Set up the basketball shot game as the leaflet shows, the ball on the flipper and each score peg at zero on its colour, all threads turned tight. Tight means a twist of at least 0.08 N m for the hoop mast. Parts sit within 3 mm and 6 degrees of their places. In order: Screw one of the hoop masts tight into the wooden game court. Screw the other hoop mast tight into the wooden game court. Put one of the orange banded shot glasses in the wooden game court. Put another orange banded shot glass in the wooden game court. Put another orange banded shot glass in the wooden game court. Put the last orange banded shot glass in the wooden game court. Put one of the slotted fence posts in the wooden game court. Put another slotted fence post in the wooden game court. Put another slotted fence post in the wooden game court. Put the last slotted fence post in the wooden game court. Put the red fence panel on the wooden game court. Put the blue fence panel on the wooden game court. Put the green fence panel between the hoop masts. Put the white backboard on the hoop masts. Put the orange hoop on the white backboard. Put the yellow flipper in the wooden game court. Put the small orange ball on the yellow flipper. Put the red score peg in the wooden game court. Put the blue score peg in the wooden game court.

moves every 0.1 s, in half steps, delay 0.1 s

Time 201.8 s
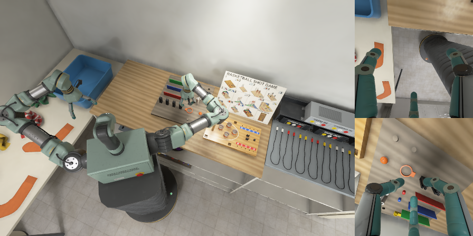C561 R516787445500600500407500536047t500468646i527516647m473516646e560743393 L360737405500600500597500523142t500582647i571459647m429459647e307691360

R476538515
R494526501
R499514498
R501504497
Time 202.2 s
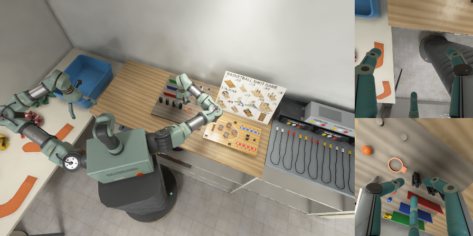C561 R512793448500600500406500535047t500468646i527516647m473516646e557746395 L360737405500600500597500523142t500582647i571459647m429459647e307691360

hold
hold
hold
hold
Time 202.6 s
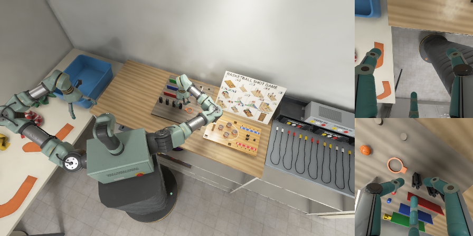C561 R512794448500600500406500535047t500468646i527516647m473516646e557746395 L360737405500600500597500523142t500582647i571459647m429459647e307691360

R498508496t500504500i496498500m503498500
R498522496t500505500
R498540496i495498500m503498500
R499550498t500501500i499499500m500500501
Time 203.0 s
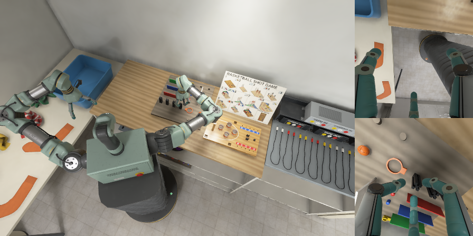C561 R512796448500600500406500535040t500472646i525514647m475514646e557747395 L360737404500600500597500523142t500582647i571459647m429459647e307691360

R499550498t500504499i494497498m505497499
R499544498t500502500i499499500m502499500
R498526496t500504499i494497498m505497498
Rt500499501i501500501m499500501
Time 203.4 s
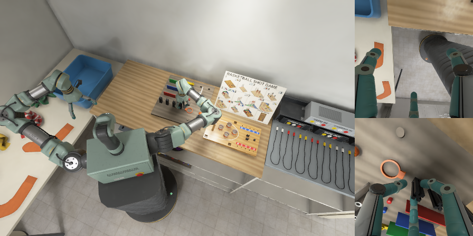C561 R512805448500600500406500535033t500475646i521512646m478512646e557752394 L360737405500600500597500523142t500582647i571459647m429459647e307691360

R498500496m500500501
Rm499501501
hold
Ri501501500
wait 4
Rt500509500i493496500m507496500
Rt500513500i490494500m510494500
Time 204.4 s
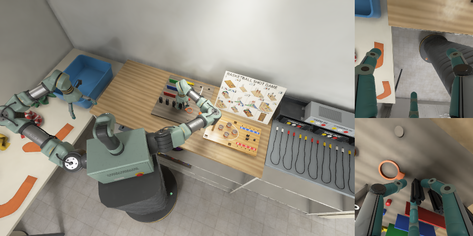C561 R512806448500600500406500535035t500474647i522513647m478513647e557752394 L360737404500600500597500523142t500582647i571459647m429459647e307691360

Rt500513500i489494500m510494500
Rt500502499i497498499m503498499
Rt500502497i494497496m506497496
R499498498t500504496i489495493m511495493
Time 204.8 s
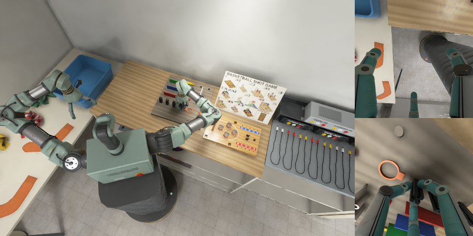C561 R512806448500600500406500535017t500487647i516508648m484508648e557752394 L360737404500600500597500523142t500582647i571459647m429459647e307691360

Rt500507495i487494492m513494492
Rt500505497
hold
hold
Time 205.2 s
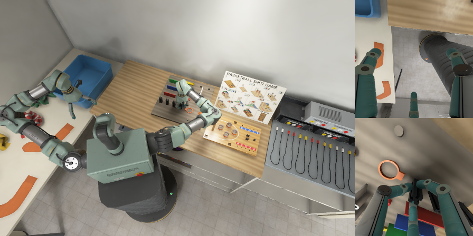C561 R512806448500600500406500535014t500489643i516506645m485506645e557752394 L360737405500600500597500523142t500582647i571459647m429459647e307691360

R498492496
R498484496
R498474496
R501468497t500503499
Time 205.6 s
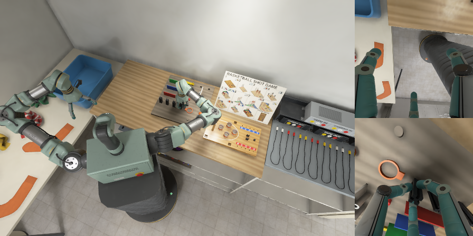C561 R511805448500600500406500535013t500489643i516506645m485506645e557752394 L360737404500600500597500523142t500582647i571459647m429459647e307691360

R499470498
Ri487497494m513497494
hold
hold
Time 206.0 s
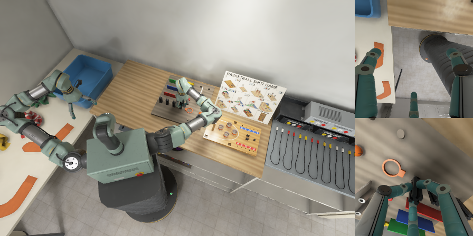C561 R511801448500600500406500535014t500488644i516506645m485506645e557749394 L360737404500600500597500523142t500582647i571459647m429459647e307691360

hold
R505480497
R513464495
R545454491
R578462485
